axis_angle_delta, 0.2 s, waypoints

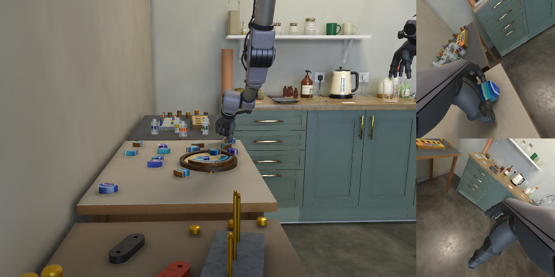R 344 -358 303, 0 0 -100, 100 0 0, 96, tips 15 -12 123, 26 105 124, 5 106 125, -16 106 122, -40 102 103. L 524 293 7, 0 0 -100, -99 -12 0, 23, tips 15 -20 109, 23 -72 109, 5 -44 71, -11 -40 63, -27 -37 57. Base. Camera -1192 473 375, 98 -5 -20, -5 -100 0

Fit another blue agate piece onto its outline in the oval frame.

right position: 0.0 0.0 0.0
left position: -0.4 0.3 1.7; rotation: 0.02 -0.03 -1.00 0.5; gripper: 0.7; thumb: 0.1 -0.9 -0.2; index: -0.1 0.9 -0.3; middle: 0.0 0.0 -0.2; ring: 0.0 0.0 -0.3; little: 0.0 0.0 -0.2
base: 0.0 0.0 0.0
